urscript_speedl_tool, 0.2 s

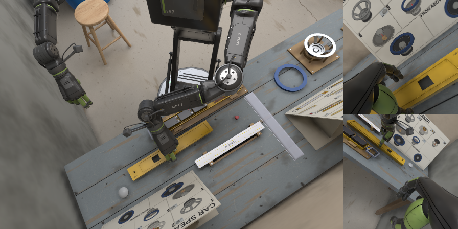R -426 795 403, 1 100 0, 50 0 -87, 42, tips 15 18 124, 23 75 125, 6 75 125, -10 41 66, -21 39 60. L -101 900 201, 2 100 0, -52 1 85, 67, tips 15 -6 124, 24 -88 126, 7 -88 126, -10 -40 66, -22 -39 59. Base. Camera 951, -8 93 37, 100 8 0

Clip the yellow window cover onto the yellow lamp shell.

speedl(in_tool([0.000, 0.000, 0.000, 0.00, 0.00, 0.00]), a=5) # right
rq_move(143) # right
set_thumb([0.000, 0.000, 0.000]) # right
set_index([0.000, 0.000, 0.000]) # right
set_middle([0.000, 0.000, 0.000]) # right
set_ring([0.000, 0.000, 0.000]) # right
set_little([0.000, 0.000, 0.000]) # right
speedl(in_tool([0.001, 0.002, 0.067, 0.02, 0.02, 0.00]), a=5) # left
rq_move(76) # left
set_thumb([0.000, 0.000, 0.000]) # left
set_index([0.000, 0.000, 0.000]) # left
set_middle([0.000, 0.000, 0.000]) # left
set_ring([0.000, 0.000, 0.000]) # left
set_little([0.000, 0.000, 0.000]) # left
set_base([0.000, 0.000, 0.00])
